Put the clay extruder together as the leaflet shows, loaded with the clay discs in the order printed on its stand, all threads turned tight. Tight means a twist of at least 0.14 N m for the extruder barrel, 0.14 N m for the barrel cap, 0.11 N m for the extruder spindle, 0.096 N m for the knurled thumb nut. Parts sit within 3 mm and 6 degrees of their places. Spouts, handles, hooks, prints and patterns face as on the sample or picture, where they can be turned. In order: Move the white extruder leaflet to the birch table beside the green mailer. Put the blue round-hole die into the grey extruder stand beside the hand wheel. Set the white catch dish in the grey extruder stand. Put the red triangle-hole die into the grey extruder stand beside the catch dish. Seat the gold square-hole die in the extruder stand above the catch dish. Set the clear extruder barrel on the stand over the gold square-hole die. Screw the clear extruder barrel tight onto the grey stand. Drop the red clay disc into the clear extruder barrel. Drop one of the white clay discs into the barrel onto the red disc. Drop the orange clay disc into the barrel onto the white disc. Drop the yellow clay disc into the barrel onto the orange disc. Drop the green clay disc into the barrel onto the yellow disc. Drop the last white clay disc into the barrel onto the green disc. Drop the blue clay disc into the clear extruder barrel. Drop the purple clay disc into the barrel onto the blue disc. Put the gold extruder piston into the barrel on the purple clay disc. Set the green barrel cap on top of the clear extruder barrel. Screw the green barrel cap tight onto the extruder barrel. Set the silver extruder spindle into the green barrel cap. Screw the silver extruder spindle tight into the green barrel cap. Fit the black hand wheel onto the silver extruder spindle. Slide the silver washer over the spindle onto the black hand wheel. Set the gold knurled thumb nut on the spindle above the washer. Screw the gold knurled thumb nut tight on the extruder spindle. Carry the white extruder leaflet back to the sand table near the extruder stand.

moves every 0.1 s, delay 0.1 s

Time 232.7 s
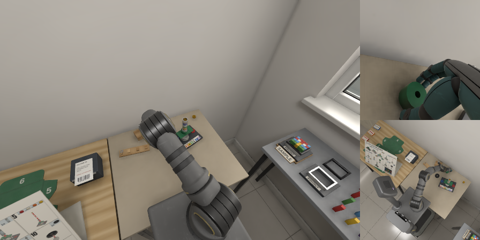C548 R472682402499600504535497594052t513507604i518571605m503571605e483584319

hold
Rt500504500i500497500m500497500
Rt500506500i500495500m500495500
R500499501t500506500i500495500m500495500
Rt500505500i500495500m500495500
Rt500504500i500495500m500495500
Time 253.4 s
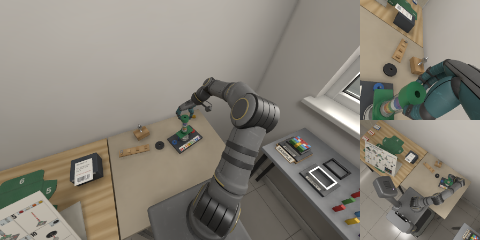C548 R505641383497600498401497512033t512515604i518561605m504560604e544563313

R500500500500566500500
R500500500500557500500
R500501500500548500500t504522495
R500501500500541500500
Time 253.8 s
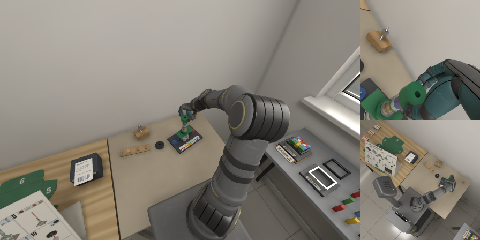C548 R506641384496600501437497578033t512515604i518561605m504560604e535552300

R500501500500536500500
R499501500500531500500
R499501500500527500500
R499501500499525500500e474499494
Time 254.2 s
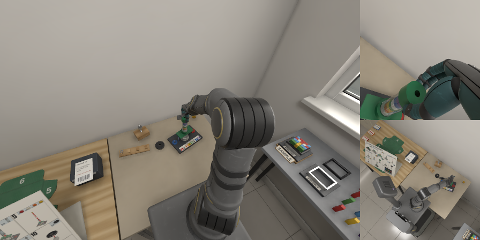C548 R506641383497600503478497598033t514515604i518562605m504561604e525549295

R499501500499525500500
R499501500499527499500e477502498
R499501500499535498500
R499501501500543498500
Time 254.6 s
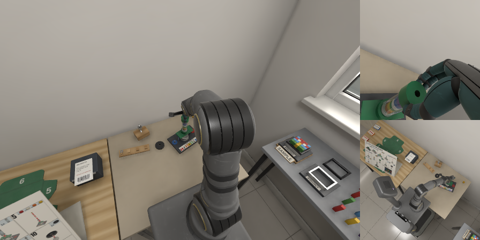C548 R506641383496600503509497600033t513516604i518562605m504561604e516549292

R499501501500552498500
R499500502500559498500
R500500502500564498500
R500500502500566498500
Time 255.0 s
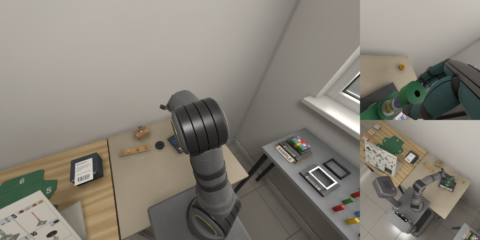C548 R506641383498600504561498579033t513516605i518562605m504561604e506552295

R499500501499567498500
R499501501499567499500i499486497m500495500
R499501501499562499500
R499501501499551499500
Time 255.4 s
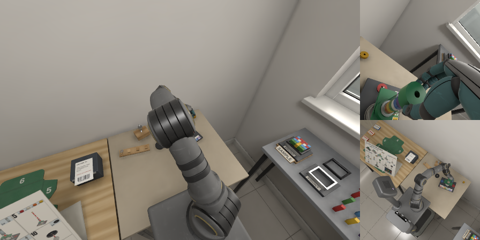C548 R506641383502600504599498513033t513515605i518561605m503560604e494562306

R499501501499535499500
R500501501499519499500
hold
R500501501
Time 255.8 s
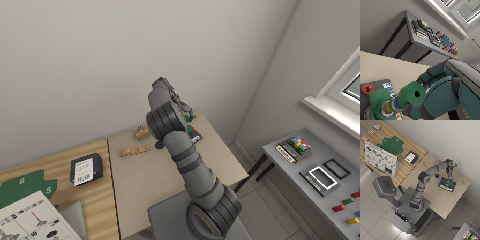C548 R506641383504600502594497465033t513515605i518561606m503560604e491572315

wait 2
Rt502511498i500493499m500497500
R500501501500498500500t501500500i500499500m500499500
Rt500499500i500501500m500501500
R500501501499496500500t500499500i500502500m500502500
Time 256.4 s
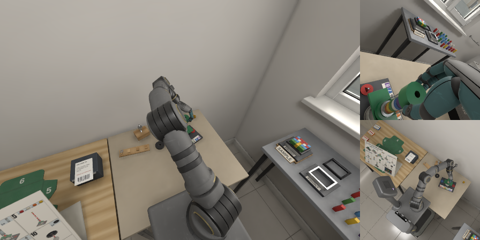C548 R506641383504600502593497463034t513514605i518562606m503560605e491572316

R500501501499488500500t500499500i500502500m500503500
R500500501500477500500t500498500i500503500m500503500
R500499500500460500500t500494499i500508499m500508500
R500499500500446499500t500495500i500506500
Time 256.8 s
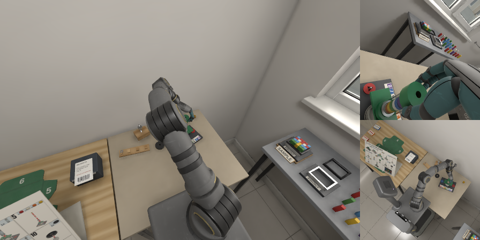C548 R506641383503600502597497474039t513512605i518564606m503563605e491570313

R500499500500437499500t500498500i500504500
R500500500500433500500m501501501
R499500500500432500500
R499500499500433500500
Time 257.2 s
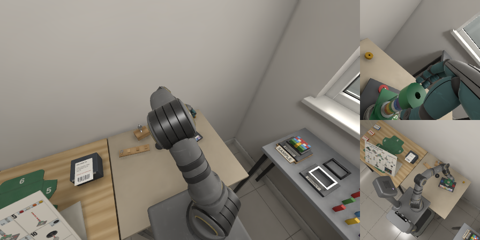C548 R506641384502600504591497540050t513508604i518570606m503570605e496558301

R499500499500437500500
R499501499500442501500
R500501500500450501500
R500500501500460501500
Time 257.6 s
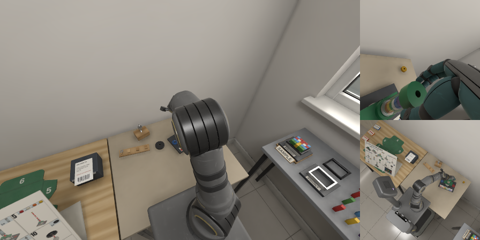C548 R506641383499600503539497592049t512508604i518570606m504570606e509550293

R501498502501468501500
R501498501501472500500
R501499501501474500500
R501499501500473500500e528502507
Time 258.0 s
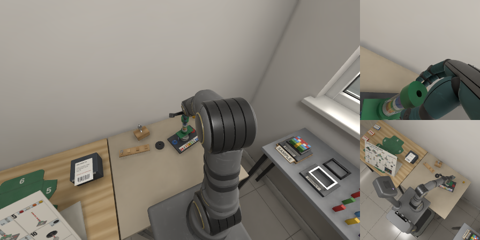C548 R506641383497600502497497600049t512508604i518570606m504570606e519549293

R500499501500469500500
R499499502500465501500
R499498502501463501500
R500497502501456502500
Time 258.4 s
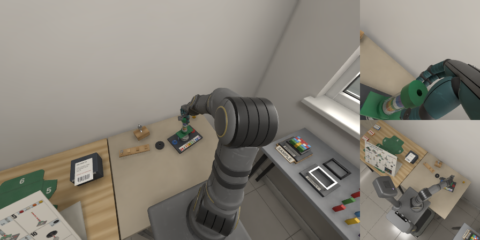C548 R506642383498600501463498593049t512508604i518570606m504570606e529550296

R500498502501446501500
R500499501500438501500
R501500501500434501500
R502500500500433500500
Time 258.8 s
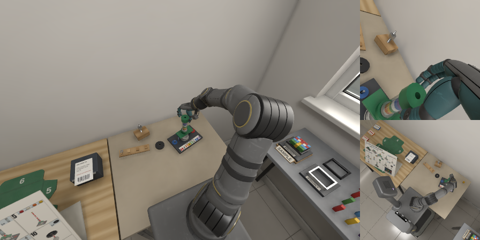C548 R505641383496600500418497557049t512508604i518570606m504570606e541556304

R502501500500432500500
R502501500500432500500
R501501500500433500500
R501501500499440499500
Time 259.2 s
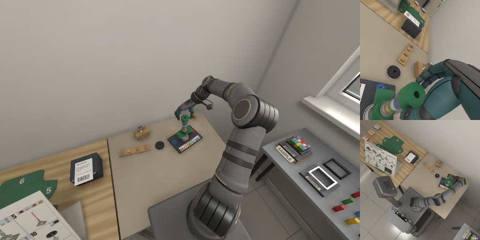C548 R505641383497600498402497481049t512508604i518570606m504570606e546571320

R500500499499451499500
R500500499499467499500
R500499499500482500500
hold
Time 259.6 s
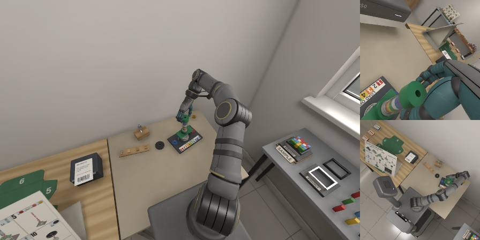C548 R506641383499600496431497428049t512508604i518570606m504570606e539583331

hold
hold
Rt500501500m500499500
Rt500505500i500496500m500495500
R500500500500501500500m500495500
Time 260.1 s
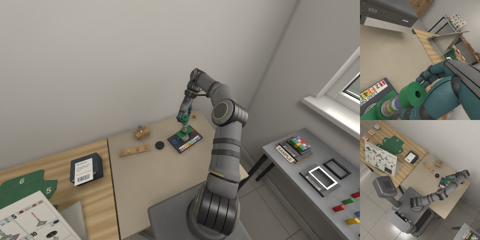C548 R506641383500600496436497423048t513509604i518570606m504569606e538584332

Rt500505500i500496500m500495500
Rt500504500i500495500m500494500
R500499500500501500500t500504500i500495500m500494500
R500499500500502500500t500499500i500494500m500497500
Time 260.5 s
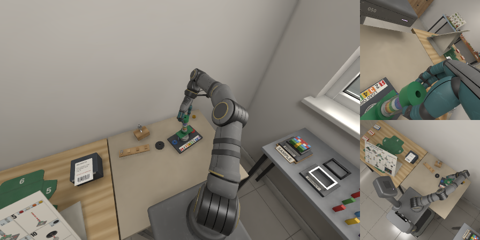C548 R506641383500600496435497424038t513513605i518565606m504563606e538584332

Rt500504499i500497499m500498499
R500500501500503500500t501513498i499493498m500496498
R500500501500510500500t502520496i499489498m500494498
R500500500500521500500t502520495i499487497m500493497
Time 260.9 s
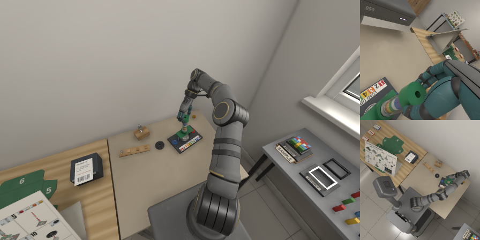C548 R506641383500600496433497426035t513515604i518563605m504562605e538583332

R500500500500538500500t502520495i500486497m500491497
R500500500499553500500i500485497
R500499500499563500500t501517497i499488498m500493499
R500499500500566501500t500514498i499490499m500494499
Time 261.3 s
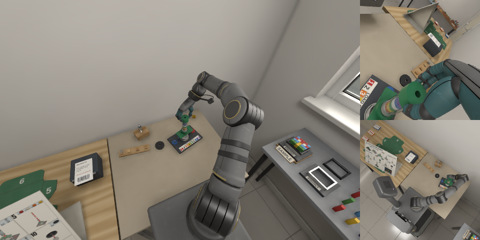C548 R505641383499600497407497463033t513516604i519562605m503561605e544576326

R500500500500567501500t500516497i499490498m500493498
R500500501500567500500t501519496i499488497
R500500501500568500500t502522495i499487497m500493498
R501501501500566500500i499488497
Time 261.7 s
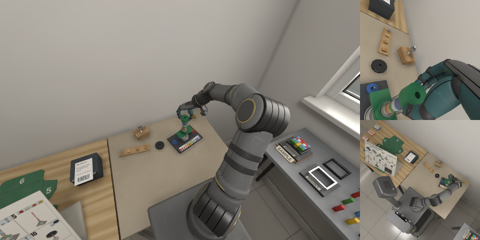C548 R505641383496600498408497540033t512515604i518561605m503560605e545561310

R501501500500559500500m501493498
R501501500500550500500
R501501500500544500500
R501501500501538500500
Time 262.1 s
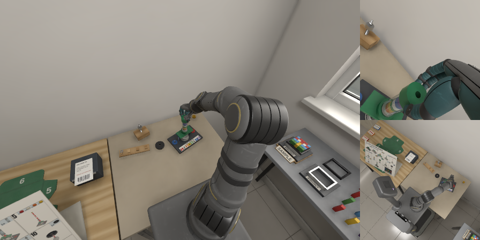C548 R506641383496600501454498589033t512516604i518562605m503561606e534551298

R500501501501532500500
R500501501501527500500
R500501501500525500500e474499495
R500501501500525499500
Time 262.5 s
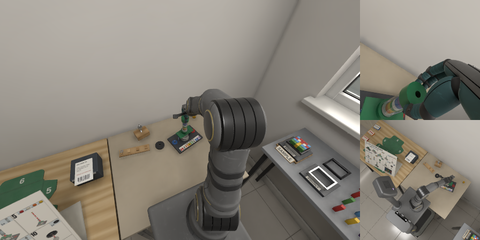C548 R506641383496600503491497600033t513516604i518563605m504562606e522549294

R500501501499529499500
R500501501500537498500e471504500
R501501501500546498500t502519495i499486497m500490497
R501500502501554497500
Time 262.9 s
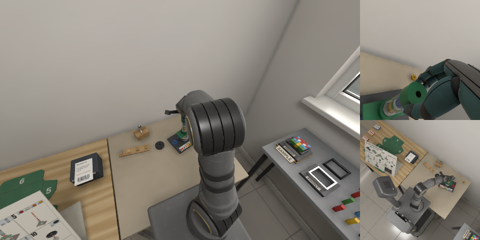C548 R505641383496600502527499596033t512517604i518563605m504562606e514549293

R501500502501561497500
R501500501500565497500
R501501501500567498500
R501501500500567499500
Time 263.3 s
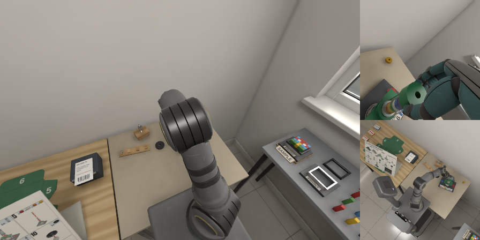C548 R506641384500600504584498555033t512515604i518561605m503561605e502554298

R500501500500566499500
R500501500499558499500
R500501500499547499500
R500501500499530500500
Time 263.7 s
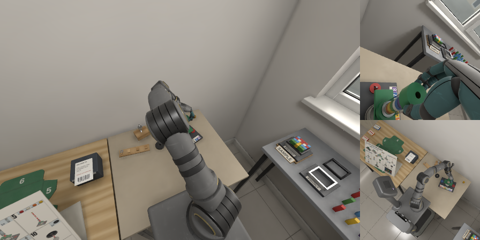C548 R506641384503600503599497484033t512515604i518561605m503561605e492566310

hold
hold
hold
hold
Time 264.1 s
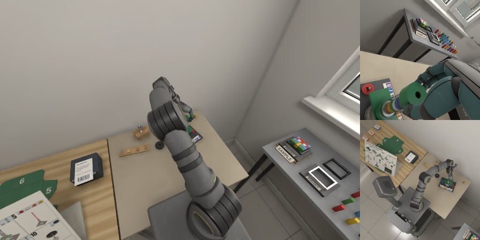C548 R506641384503600501594497465033t513515604i518561605m503561605e491572316

Rt501513498i499493499m501495499
Rt500502500i500499500m500499500
R500501500500498499500t500499500i500501500m500501500
R500501500500496500500t500499500i500501500m500501500
R500500500500488500500t500498500i500501500m500502500
R500500500500477500500t500498500i500502500m500502500
R501500500500460500500t500493500i500507500m500508500
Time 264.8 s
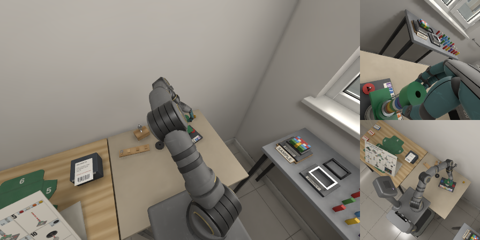C548 R506641383503600502595497469038t513513604i519564606m503563606e491571315

R501499500500446500500t500494500i499507500
R501499500500437500500t500497500i499504499m500505499
R500499500500433500500
R500500500500432500500t500501500
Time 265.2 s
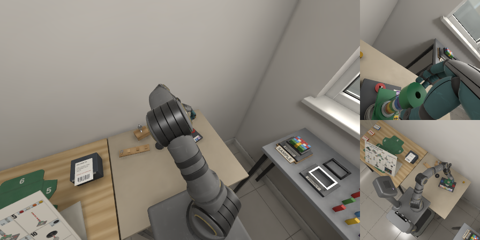C548 R506641384502600503597497523050t513508604i518570606m503570606e494561304

R499500500500433500500
R499501499500439500500
R499501499500444501500
R499500500500451501500
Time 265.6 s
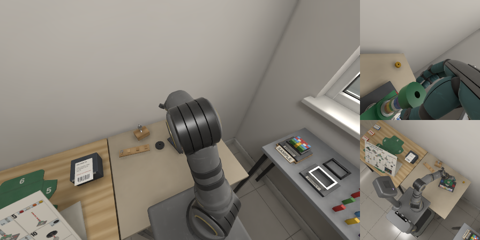C548 R506641384500600503553497585049t513508604i518570605m503571605e507551295

R500499501501460501500
R501498502501468501500
R501499502501473500500
R501499502501475500500
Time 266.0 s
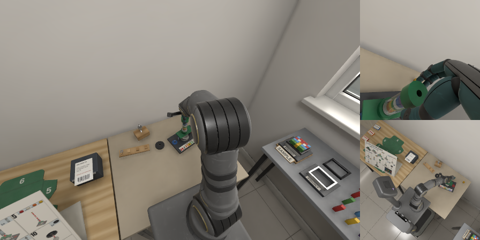C548 R506642383497600502505498600049t513508604i518570605m503571605e517549293

R501499501500474500500e527502506
R501499501500469500500
R499499501500464501500
R499497502501460502500e533509515
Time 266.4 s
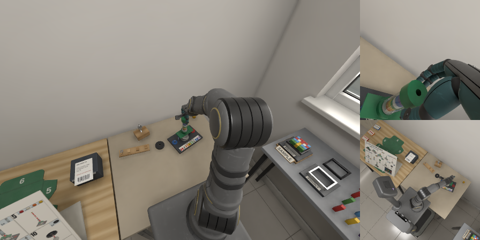C548 R506642383498600501474498597049t513509604i518570605m503571605e526550295

R499497502501453502500
R499498502501444501500
R500499502501437501500
R501500501500433501500
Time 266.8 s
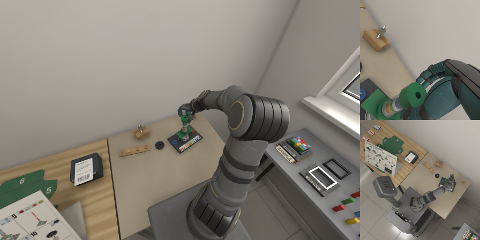C548 R505641383496600500429497570049t513509604i518570605m503571605e537554302

R502501501500433500500
R501501500500433500500
R501501500500433500500
R501501500500434500500
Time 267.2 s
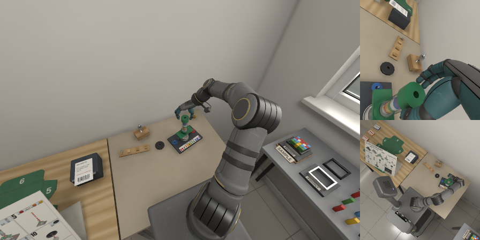C548 R505641384497600498400497499049t513509604i518570605m503571605e545567317

R501501500499441499500
R500500499499452499500
R499499499499469499500
R500499499500484499500
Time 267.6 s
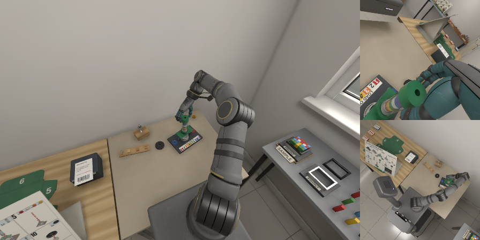C548 R506642384499600496425497434049t513509604i518570605m503571605e539581330

hold
hold
R500500500500500500500
hold
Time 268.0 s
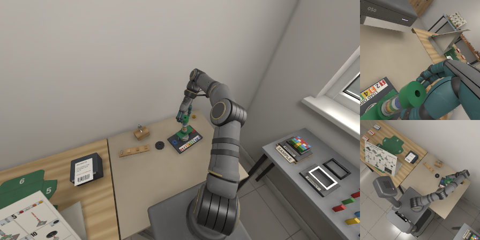C548 R506642383500600496435497424049t513509604i518570605m503571605e536583332

Rt500504500i500495500m500496500
Rt500505500i500494500m500495500
R500499500500501500500t500505500m500495500
Rt500504500i500495500m500495500
R500499500500501500500t500504500i500495500m500495500
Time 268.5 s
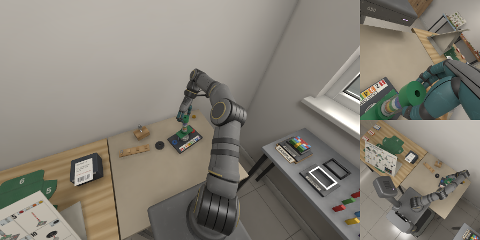C548 R506642383500600496435497424039t513513605i518565605m503566605e536583332

R500500500500501500500t500504500m500495500
Rt500499500i500501500m500496500
R500500500500501500500t500502500i500499500m501500500
R500500500500504500500t501511498i500494499m500498499
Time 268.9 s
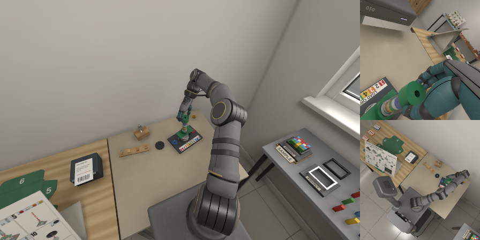C548 R505642383500600496434497425036t513514605i518563605m503561605e537583332

R500500500500512500500t501517497i499490499m500496499
R500500500500524500500i499490498
R500499500500540500500t502516497i499489498m500494499
R500499501500553500500t502517497
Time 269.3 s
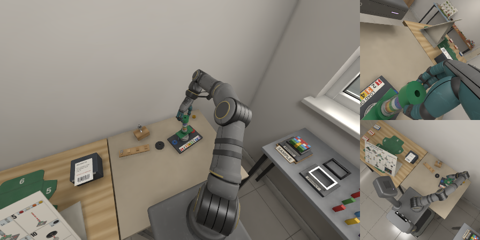C548 R505642383500600496422497438033t512516604i518562605m503561605e539581330

R501499500500562501500
R501500500500565501500t502518496i500489498
R501500500500566500500t502519496
R500500500500565500500t502521495i499487497m501494498
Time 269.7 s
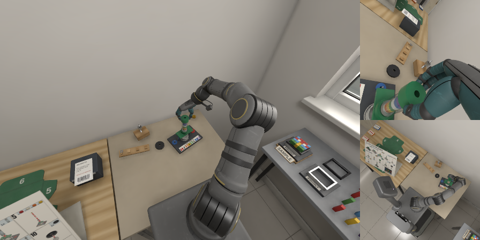C548 R505642384497600497400497504033t512515605i518561605m503560605e545568318

R500500500500565500500t503523494i499486497
R500500500500564500500
R501501499500560500500
R500501499500556499500
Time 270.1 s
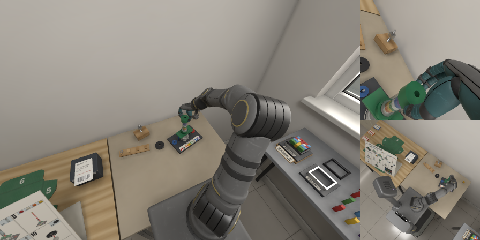C548 R506642384496600500431497572032t512516605i518561605m504560605e539555303

R500501499500547500500
R499501500501537500500
R499501500501529500500
R499501500500525500500
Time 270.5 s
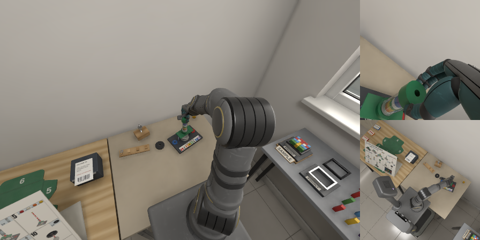C548 R506642383496600502478497597032t512517604i518562606m504561605e526550296

R499501500500523499500e474500495
R499501500499525499500
R499501500499529499500
R499500501499533498500e472504500
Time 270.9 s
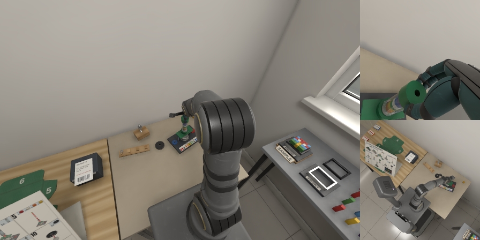C548 R506642383496600503507497600032t512517604i518562606m504561605e517549293

R499500501500536498500t504521495i499484496m500492498
R500500501500544497500
R500500501500553498500
R499500501500560498500
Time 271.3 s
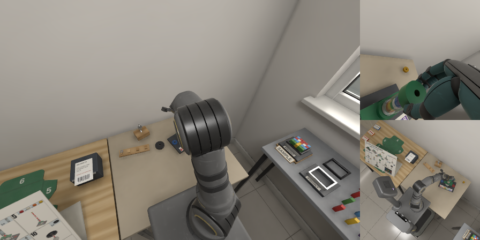C548 R506642383497600504551498586032t513516605i518562606m503560605e508551293

R499500501500564498500
R499500501500565498500
R499500501499565498500
R498501501499557499500
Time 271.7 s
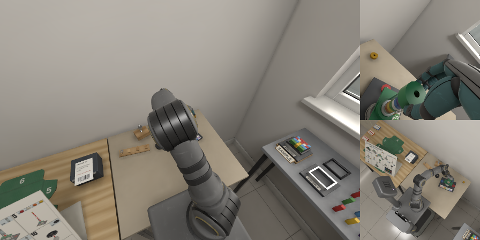C548 R506642383501600504596498529032t511515605i519561605m503560605e496558301

R499501500499546499500t507523494i498487496m500494498
R499501500499530499500t510523494
R499500500499518499500
R499500499499510500500t514523494
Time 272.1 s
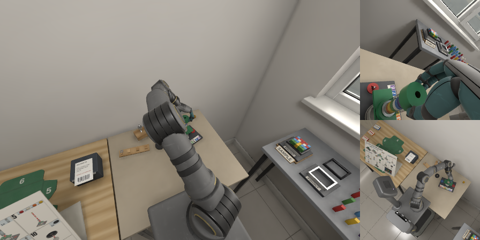C548 R506642383503600503598497479032t506516604i519561605m503561605e490569311

R500500499499507500500
R500500499500506500500t517522494i498486496
R500501500500506500500
Rt518523494
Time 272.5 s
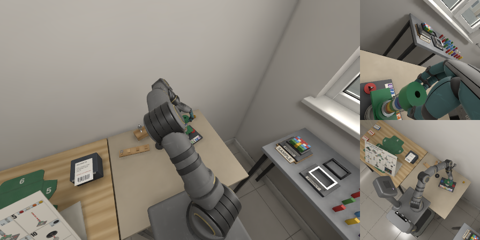C548 R506642383504600502596497472031t505517604i520561605m503560604e489571313

R500500500
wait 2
Rt511514498i498491498m500496499
Rt502502500i499498500m500499500
R500500500500501500500t500499500i500501500m500501500
R500499500t501498500i500501500m500501500
R498492500500500500500t501498500i500502500m500502500
R495484501500499500500t501498500i500502500m500502500
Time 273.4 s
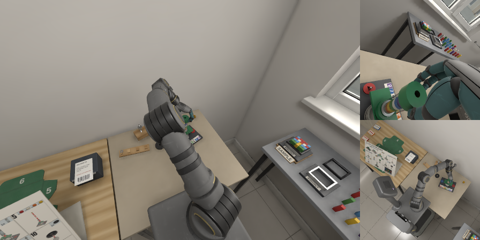C548 R506642383504600502595497470035t504515604i521563605m503562605e489571314

R483479502500494500500t503493500i499507500m500508500
R470479504500489500500t505494501i498508500m500509500
R458485505500484500500t505496501i497505500m500506500
R453491506500480500500t504499500i498500500m500501500
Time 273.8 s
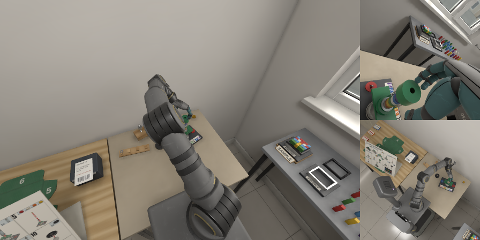C548 R501636384504600502597497475047t508510604i520570606m503569605e489570312

R449498505500478500500t503500500
R449503506500477500500
R448508506500477500500
R449511506500477500500t501500500
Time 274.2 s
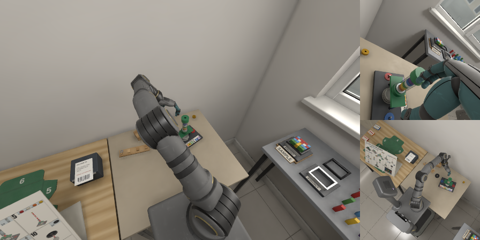C548 R484634386503600503600497500049t512508604i518570606m503571605e485572310

R450513505500477500500
R450515505500477501500
R451517505500477501500
R452520506500477500500
